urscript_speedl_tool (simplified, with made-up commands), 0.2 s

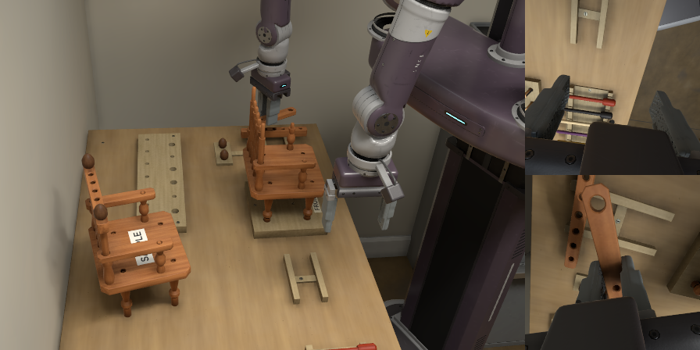R 61 816 1289, 1 100 0, 58 0 -82, 21. L 204 722 818, -1 100 0, 99 0 13, 90. Base. Camera 925, 4 61 79, 100 -6 0

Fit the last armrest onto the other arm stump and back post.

right: speedl(in_tool([-0.013, -0.004, -0.081, 0.02, 0.00, -1.37]), a=5)
right: rq_move(255)
left: speedl(in_tool([0.000, 0.000, 0.000, 0.00, 0.00, 0.00]), a=5)
left: rq_move(11)
set_base([0.000, 0.000, 0.00])
